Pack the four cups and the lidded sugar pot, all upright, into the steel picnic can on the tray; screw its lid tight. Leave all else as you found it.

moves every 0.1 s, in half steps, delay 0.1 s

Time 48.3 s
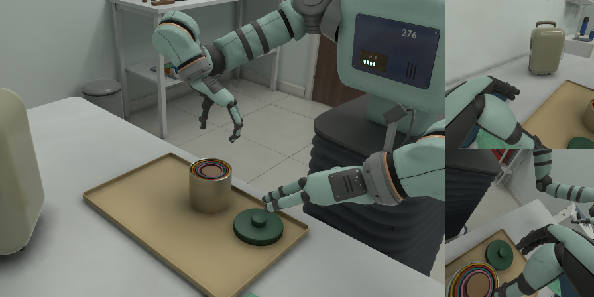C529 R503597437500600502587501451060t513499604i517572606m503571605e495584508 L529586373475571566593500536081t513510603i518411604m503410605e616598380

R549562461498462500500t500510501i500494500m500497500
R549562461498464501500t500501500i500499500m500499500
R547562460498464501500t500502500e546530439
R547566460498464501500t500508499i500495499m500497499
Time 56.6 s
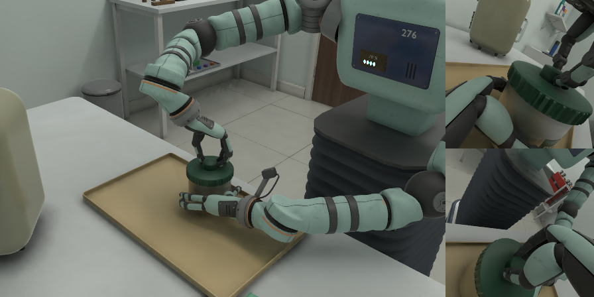C529 R496615444499600500599501486020t515523604i513555605m502557605e487567517 L495634441474531592596499527081t513525595i518401599m503400600e602612413

R506500500500574500500t501536482 Lt500497502i500507504m500506503
R506500500500574500500 Lt500497502m500506503
R506498500500574500500 Lt500496503i500505503m500505503
R504498499498574500500 Lt500496503i500502501m500505503
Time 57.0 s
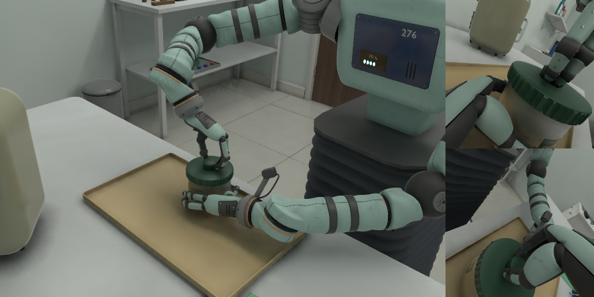C529 R497615444499600501577502436021t514523604i514555605m502557605e487567529 L495634441474531592596499527081t513521598i518406602m503407603e602612413

R505498497498574500500 Lt500496502m500505501
R503498497500574500500 Lt500495502m500505500
R503498497500574500500t500536482 Lt500495502m500505500
R503500497500572500500 Lt500495503m500500501
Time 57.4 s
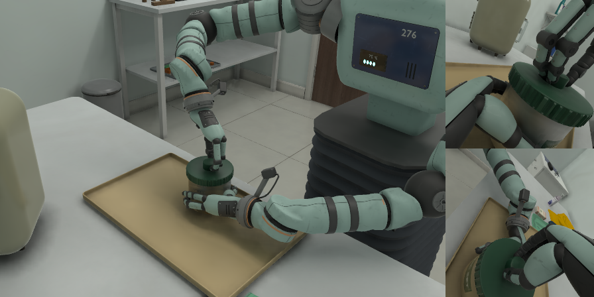C529 R497615443499600501531502405021t515523604i514555605m502557605e487565537 L495634441474531592596499527081t513515601i518407602m503412605e601612413

R503500497500572500500 Lt500494502i500508503m500504501
R503500497500574500500 Lt500479504i499518505m500510501
R501500496500574500500 Lt501463503i499528506m500516500
R499498496500572502500 Lt501459501i499530504m500518500
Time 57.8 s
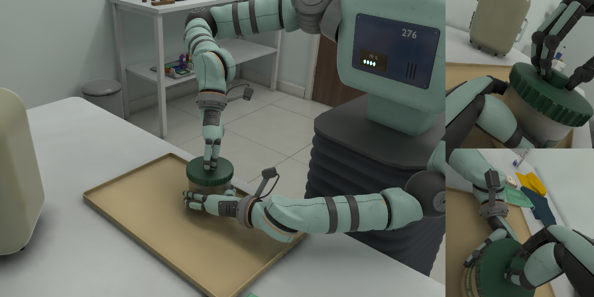C529 R497616442500600502477502403021t513523604i514555605m502558605e487566536 L495634441474531592596499527081t513513602i518410604m503412605e601612413

R499498496500572502500
R499500496500574500500
R499500498500574500500t501536483i503478491m502484493 Lt501460501
R500498498502574500500 Lm500518500
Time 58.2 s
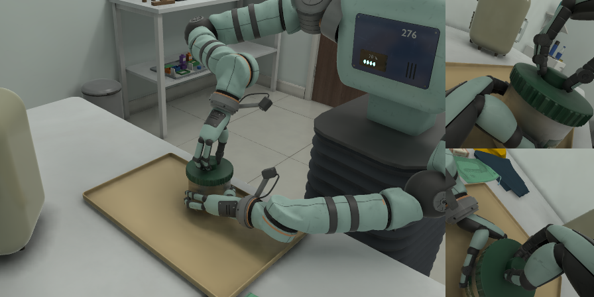C529 R497616441501600501429501429021t512523604i514555605m503558605e488571527 L495634441474531592596499527081t513512603i517412604m503413605e602612413

R499498498502574500500
R499500498501572502500
R500500500502572500500e499480430
R500498500502560500500
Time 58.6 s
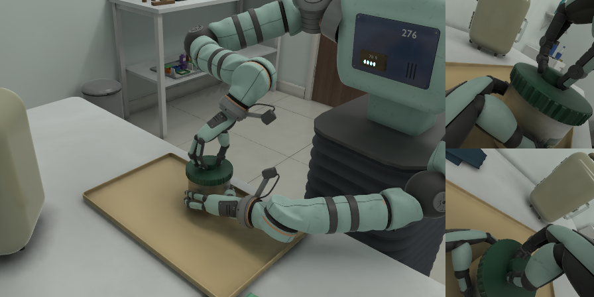C529 R496616441501600500403501477021t507522604i514554604m504559605e488570513 L496634441474531592596500527081t514511603i518411604m503412605e602612413

R501498502502538500500
R516500494500518498500t509534485i503481492m500483493e497458464
R530506489501508496500t510534484e497372431
R515506500503512497500t512534483i501480491m499480492e512296412
